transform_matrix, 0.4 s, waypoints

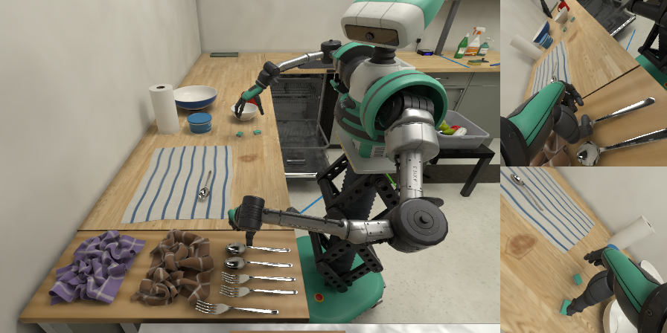R 422 -321 1041, -1 0 -100, 96 27 -1, 96, tips 15 -12 123, 21 106 124, 4 106 125, -13 107 122, -28 104 102. L 421 340 952, 7 1 -100, -14 99 0, 10, tips 17 -29 107, 18 -65 108, 7 -44 74, -10 -40 66, -21 -39 60. Base. Camera 397 856 1557, 2 -82 -57, -100 -2 -1
right matrix: -0.270 0.963 -0.006 0.422 0.963 0.270 0.001 -0.321 0.002 -0.005 -1.000 1.041; gripper: 0.096; thumb: 0.015 -0.012 0.123; index: 0.021 0.106 0.124; middle: 0.004 0.106 0.125; ring: -0.013 0.107 0.122; little: -0.028 0.104 0.102
left matrix: -0.987 -0.144 0.074 0.421 -0.144 0.990 0.006 0.340 -0.074 -0.004 -0.997 0.952; gripper: 0.010; thumb: 0.017 -0.029 0.107; index: 0.018 -0.065 0.108; middle: 0.007 -0.044 0.074; ring: -0.010 -0.040 0.066; little: -0.021 -0.039 0.060
base: 0.000 0.000 0.000

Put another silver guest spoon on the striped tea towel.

left matrix: -0.998 -0.010 0.069 0.408 -0.009 1.000 0.003 0.360 -0.069 0.002 -0.998 0.944; index: 0.017 -0.064 0.108
